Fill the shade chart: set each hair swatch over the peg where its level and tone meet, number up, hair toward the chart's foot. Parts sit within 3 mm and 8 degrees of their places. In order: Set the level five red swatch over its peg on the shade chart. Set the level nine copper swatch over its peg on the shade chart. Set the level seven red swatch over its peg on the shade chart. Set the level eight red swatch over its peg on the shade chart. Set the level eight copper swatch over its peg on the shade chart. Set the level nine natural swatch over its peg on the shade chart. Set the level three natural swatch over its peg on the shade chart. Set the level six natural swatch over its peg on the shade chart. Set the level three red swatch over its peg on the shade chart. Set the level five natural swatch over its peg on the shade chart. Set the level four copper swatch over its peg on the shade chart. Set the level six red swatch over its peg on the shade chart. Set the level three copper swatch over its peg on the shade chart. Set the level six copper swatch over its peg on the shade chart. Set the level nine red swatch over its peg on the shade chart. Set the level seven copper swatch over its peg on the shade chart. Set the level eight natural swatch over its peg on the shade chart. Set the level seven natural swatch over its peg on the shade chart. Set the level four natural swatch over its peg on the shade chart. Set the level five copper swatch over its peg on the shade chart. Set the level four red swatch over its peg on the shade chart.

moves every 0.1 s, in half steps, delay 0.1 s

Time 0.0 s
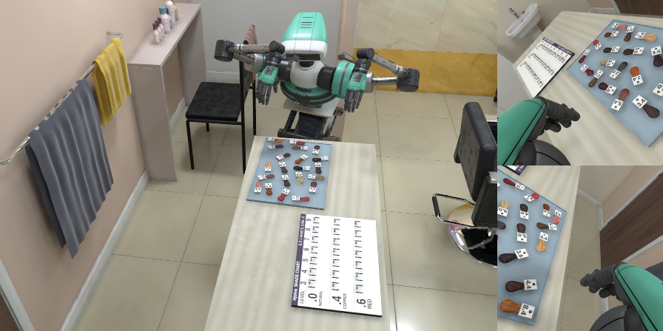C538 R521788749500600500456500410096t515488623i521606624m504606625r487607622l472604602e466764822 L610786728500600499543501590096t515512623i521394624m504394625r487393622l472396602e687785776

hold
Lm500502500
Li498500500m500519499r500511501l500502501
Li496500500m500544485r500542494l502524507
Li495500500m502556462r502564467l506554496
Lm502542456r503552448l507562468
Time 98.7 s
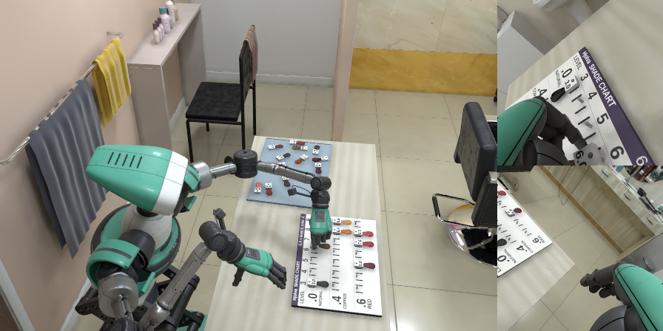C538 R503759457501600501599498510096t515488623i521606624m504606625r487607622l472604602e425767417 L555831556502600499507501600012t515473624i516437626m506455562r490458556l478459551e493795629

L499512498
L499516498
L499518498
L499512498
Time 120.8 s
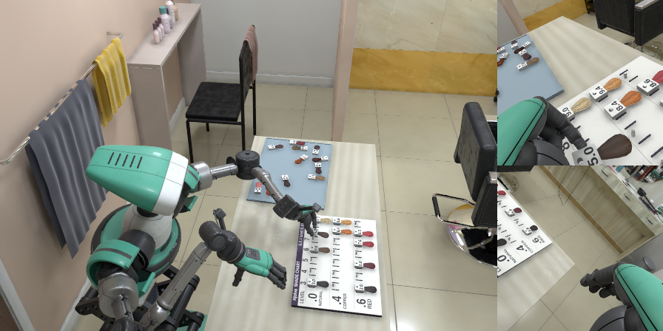C538 R503759457501600501599498510096t515488623i521606624m504606625r487607622l472604602e425767417 L554825566532594489466500406012t515473624i515437625m506455562r490457556l478458551e496792624

L494516421500482500500e531460416
L494520437498486501500e522482429
L495516454498490501500e513492447
L496514470498494501500e507498465
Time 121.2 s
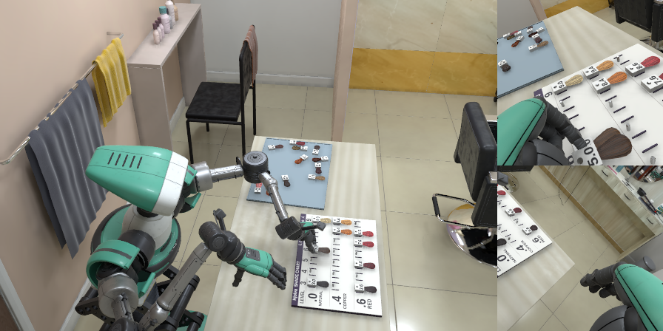C538 R503760456501600501599498510096t515488623i521606624m504606625r487607622l472604602e425767417 L553828549534594494480500402012t515473624i515437625m506455562r490457556l478458551e503783606

L498506486500496500500
L499502493
hold
hold
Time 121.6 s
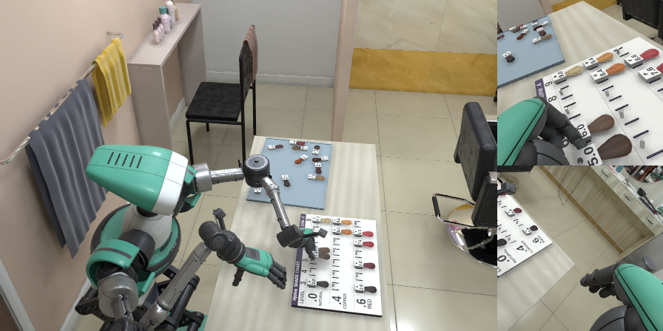C538 R503759457501600501599498510096t515488623i521606624m504606625r487607622l472604602e425767417 L553830545534594495484501401012t515473624i515437625m506455562r490457556l478458551e504782600

hold
L497504500495502494500
L496510498493502488500
L497512500495502491500
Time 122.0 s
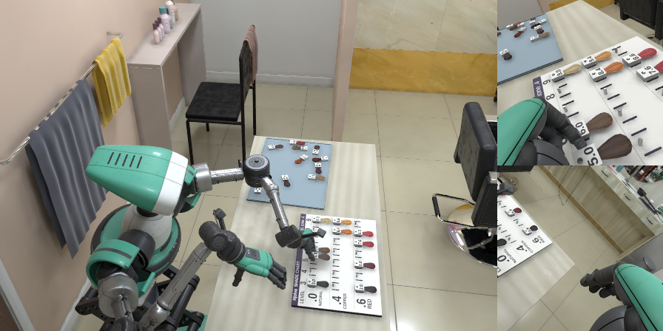C538 R503759457501600501599498510096t515488623i521606624m504606625r487607622l472604602e425767417 L552831544537593492483499401012t515473624i515437625m506455562r490457556l478458551e504783601

L498514501
L500516500
L499518498
L499512498
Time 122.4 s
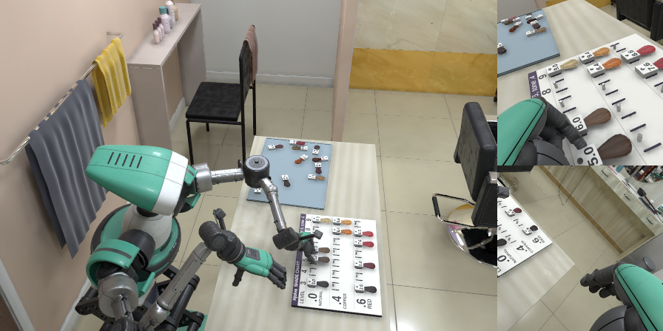C538 R503759457501600501599498510096t515488623i521606624m504606625r487607622l472604602e425767417 L552834544539592491482498402012t515473624i515437625m506455562r490457556l478458551e503785603

L499506498
L500504503
L500504506
hold
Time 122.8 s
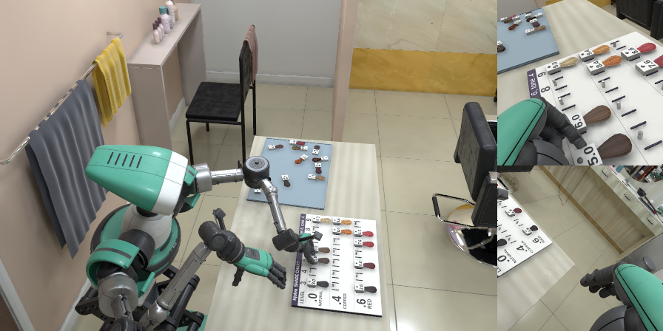C538 R503759457502600501599498510096t515488623i521606624m504606625r487607622l472604602e425767417 L552835544539592491482498402012t515473624i515437625m506455562r490457556l478458551e503785603

hold
hold
L500500500t501493499i501506499
Lt500499500i500499500
Lt500501500
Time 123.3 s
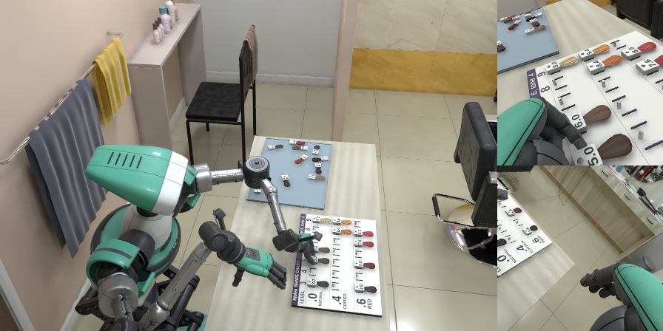C538 R503759457501600501599498510096t515488623i521606624m504606625r487607622l472604602e425767417 L552836544539592491482498402013t515474625i515437625m506455562r490457556l478458551e503786603

Lt500501500i500498500
Lt500502500i500498500
Lt500503500i500497500
Lt500509499i500489500m500501504r500502504l500501503
L500498500t500512499i500484500m500501506
L500482500t500508500i500484500m500499507r500502507l501502506
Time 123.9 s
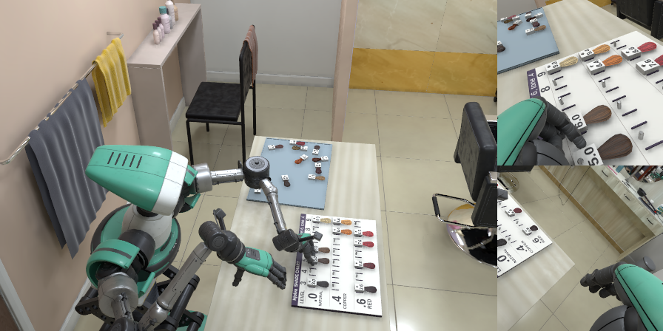C538 R503759457501600501599498510096t515488623i521606624m504606625r487607622l472604602e425767417 L552836545539592491482498402019t515478624i516433625m506455563r490457556l478459551e503786603

L500466503t500502500i499489499m500500506
L495462519500498500500t500498500i499496500m500500505r500501504l500500503
L492468540499496498500t500498500i500502500m500501504r500500502l500500502e491482536
L487470566500494497500i500505501r500500502l500500502e484484555
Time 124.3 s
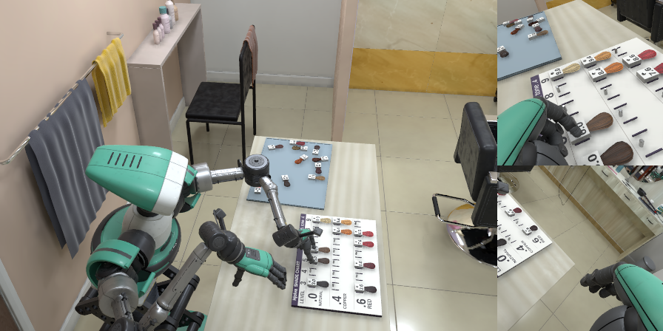C538 R503759456501600501599498510096t515488623i521606624m504606625r487607622l472604602e425767417 L552830546539592491483498402034t515485624i515417625m506456571r490460563l479461557e503784605

L481474584502494499500r500500502e474484572
L480480595502494499500m500500501e465488582
L478492602500494500500i500501500e457496586
L478498605499492498500e450506587
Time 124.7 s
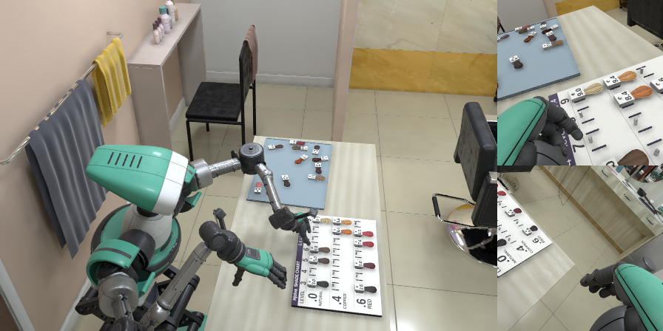C538 R503759457502600501599498510096t515488623i521606624m504606625r487607622l472604602e425767417 L549825563541591493487498401030t515484624i515422626m506456574r490460566l478461559e498780620

L478500605502492499500e445508580
L478498605502492499500e438508576
L478498605502492499500e430506575
L478500605502492499500
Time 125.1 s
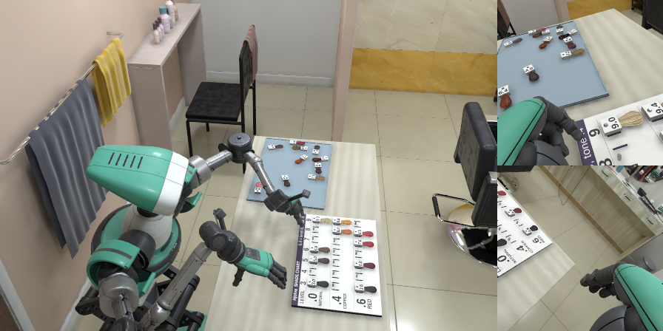C538 R503759457501600501599498510096t515488623i521606624m504606625r487607622l472604602e425767417 L545824586542590495492498400030t515484624i515423625m506456574r490460566l478461559e486782638

L478500605502492499500
L478500605502494499500
L480500603500494497500
L478500605500492497500
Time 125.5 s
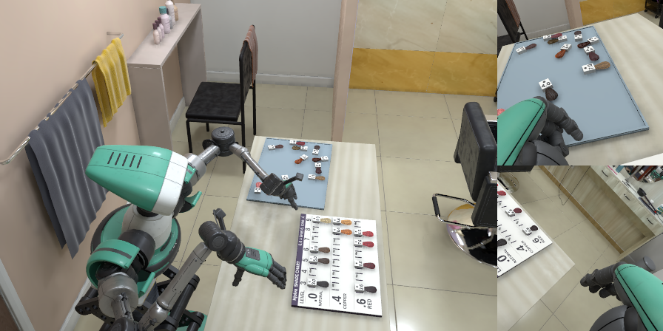C538 R503759457501600501599498510096t515488623i521606624m504606625r487607622l472604602e425767417 L540825610544590497497499400030t515484624i515423625m506456574r490460566l478461559e468784653

L478498605502492499500
L478498605502492499500
L478500605502492499500e420514520
L478500605500492497500e422518513
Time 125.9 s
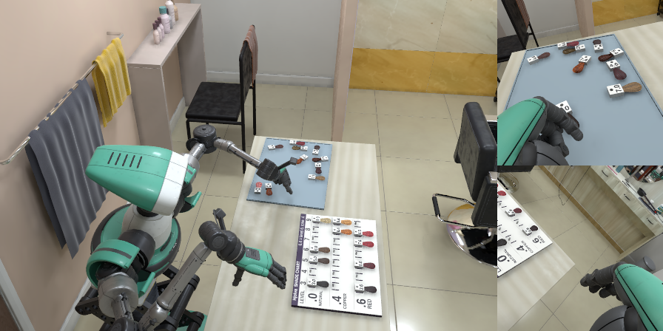C538 R503759457501600501599498510096t515488623i521606624m504606625r487607622l472604602e425767417 L536824633545589500503499400030t515484624i515423625m506456574r490460566l478461559e450787660

L478498605500492497500e430516507
L478498605502492499500
L478500605503492497500
L480500603502494496500
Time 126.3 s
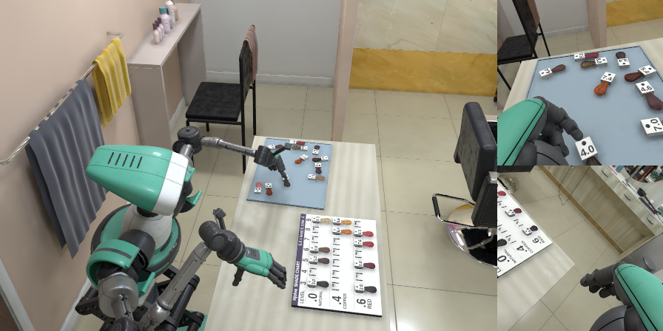C538 R503759457502600501599498510096t515488623i521606624m504606625r487607622l472604602e425767417 L532824656546589503508499400030t515484624i515423625m506456574r490460566l478461559e434790663

L480498603500494497500e458510496
L478498605502492499500
L478498605503492497500
L478500605502492496500
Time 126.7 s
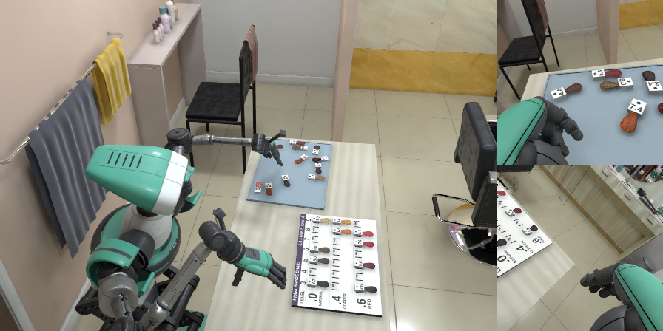C538 R503759457502600501599498510096t515488623i521606624m504606625r487607622l472604602e425767417 L528824679547588505513499401030t515484624i515423625m506456574r490460566l478461559e424791662

L480500603500492497500
L479504599502492499500e493508498
L481510592503494497500
L486520580503494497500
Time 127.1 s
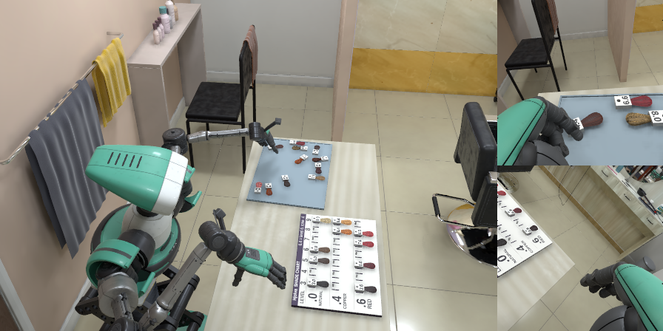C538 R503759457502600501599498510096t515488623i521606624m504606625r487607622l472604602e425767417 L523825702548587509519500402030t515484624i515423625m506456574r490460566l478461559e421792662

L489524564502494499500
L492522546
L495518531
L496510517502498499500
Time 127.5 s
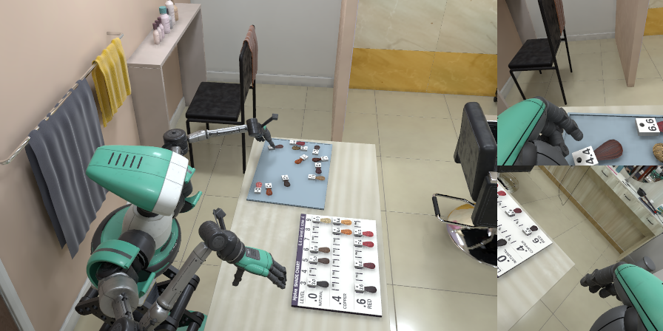C538 R503759457502600501599498510096t515488623i521606624m504606625r487607622l472604602e425767417 L521830717548587511522500402030t515484624i515423625m506456574r490460566l478461559e421792662

L498504507
hold
hold
hold
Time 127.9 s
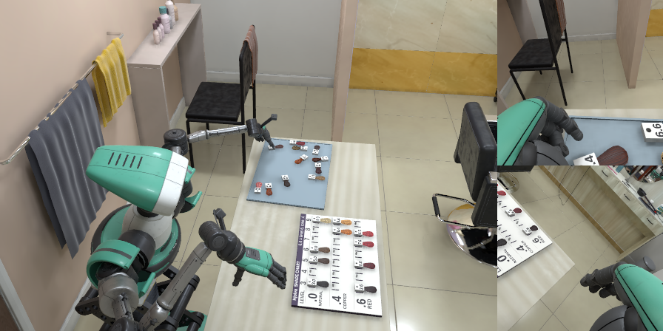C538 R503759457501600501599498510096t515488623i521606624m504606625r487607622l472604602e425767417 L520831719549587512522500403030t515484624i515423625m506456574r490460566l478461559e421792662

L500516497500498500500t500496500i500505500
L499530496500496500500
L500530497t500496500i500505500
L499520498t500496500i500505500
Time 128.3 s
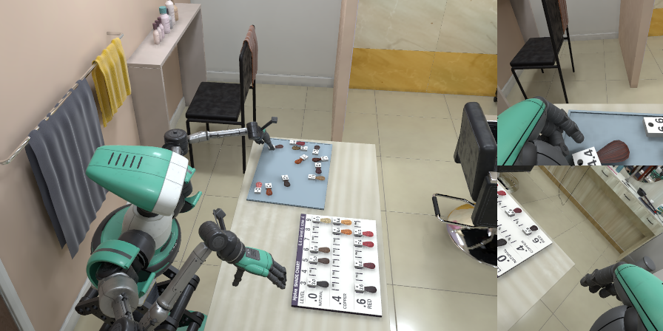C538 R503759457501600501599498510096t515488623i521606624m504606625r487607622l472604602e425767417 L520835719548587513524501403025t515481624i515427625m506456574r490460566l478461559e421792662

L497510500t500496500i500505500
Lt500496500i500505500
L500500500t500496500i500505500
Lt500496500i500505500
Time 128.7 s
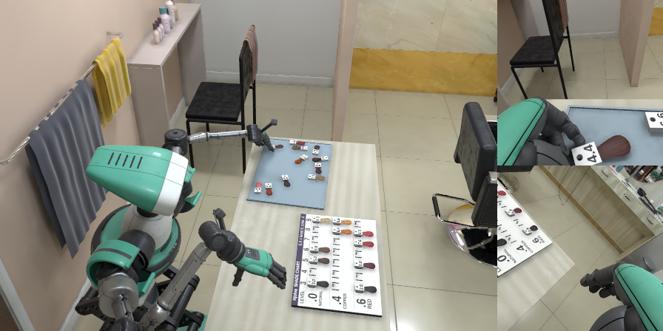C538 R503759457501600501599498510096t515488623i521606624m504606625r487607622l472604602e425767417 L520837719548587513524501403018t516477624i515432626m506456574r490460566l478461559e421792662

Lt499496500i500506500
Lt499495500i500506500
Lt499495500i500502500
L500498500t500495499i501505498
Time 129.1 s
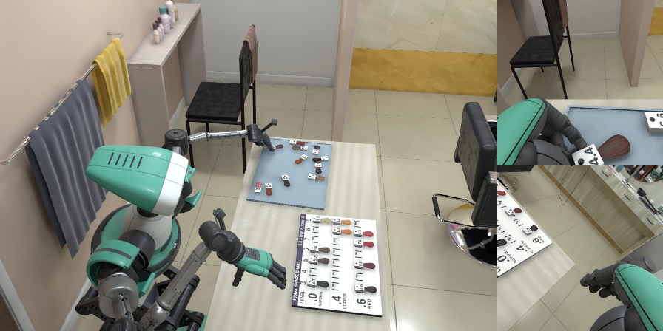C538 R503759457501600501599498510096t515488623i521606624m504606625r487607622l472604602e425767417 L520837719548587512524500403014t515475625i515437626m506456574r490460566l478461559e422792662

L500484500t500491498i501510497m500500497r500500498l501500498
L500468500t501489497i502512496r500500497
L500474500t501493498i501507498m500500497l501500497
L500490500t501494499i501505499m500500497r500500497
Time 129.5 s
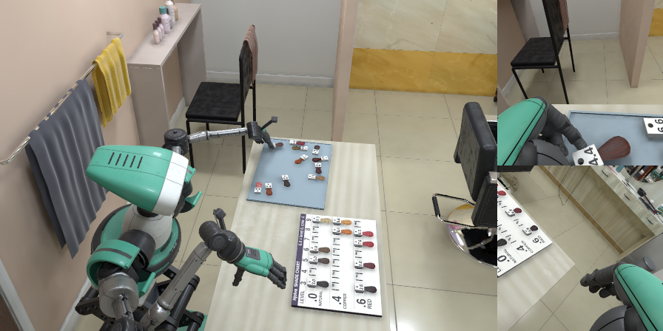C538 R503759457501600501599498510096t515488623i521606624m504606625r487607622l472604602e425767417 L520833719548587512524500403012t515474625i515438625m506456572r490460564l479461557e421792662

Lm500500497r500500497l500500498
Lm500500497l500500498
L500498497m500500497r500499498l500499498
L504486483e496508498
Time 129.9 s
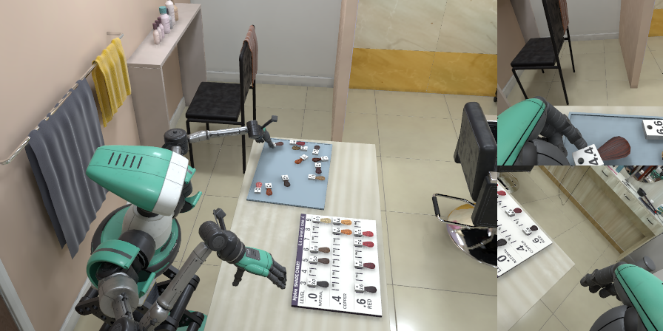C538 R503759457501600501599498510096t515488623i521606624m504606625r487607622l472604602e425767417 L520833719548587512524500403013t515474625i516437626m507456569r490460561l479460555e422791662

L509472464500502500500
L516464442500504500500m500500499r500499499
L522464424500506500500i501507498
L526476410500506500500t501493498i501508497m500500498r500499498l500500499
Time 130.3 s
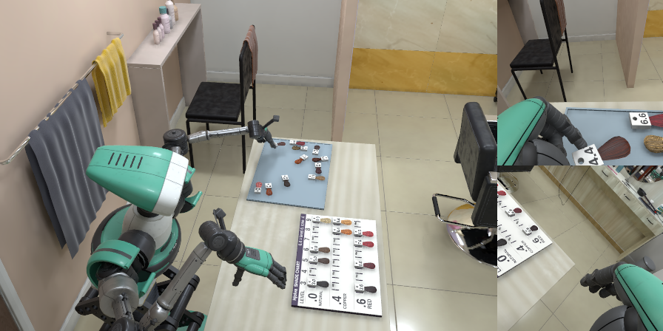C538 R503759457501600501599498510096t515488623i521606624m504606625r487607622l472604602e425767417 L523827709549587512523501403013t515474625i516437626m507456567r490459559l479460554e421792662

L527488402498506501500t501491498i501509497l500499498
L527496399498506501500t501489497i501510497m500499498r499499498
L529500397498506501500t501488497i501511497m500499498r499499498e524504503
L529502397500508500500t501487497i502512497l500500499
